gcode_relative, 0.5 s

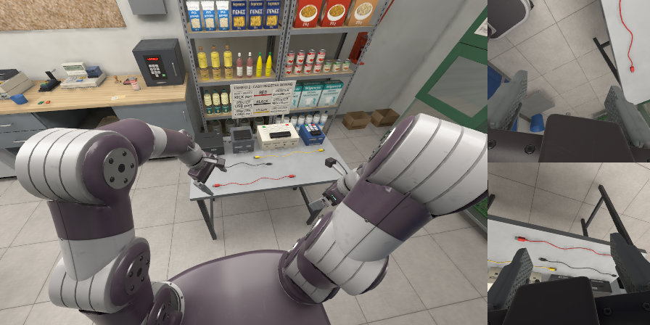R 260 -363 322, 28 14 -95, -44 90 0, 94. L 408 6 341, 2 -34 -94, 75 -61 24, 94. Base. Camera 14 -14 878, 65 -14 -75, -22 -98 0

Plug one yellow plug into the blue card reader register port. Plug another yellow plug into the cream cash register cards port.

T1 G91 G1 X0.5 Y-0.6 Z-0.3
T2 G91 G1 X0.4 Y-0.9 Z0.7
M100 (base) 59.8 -58.2 -0.7
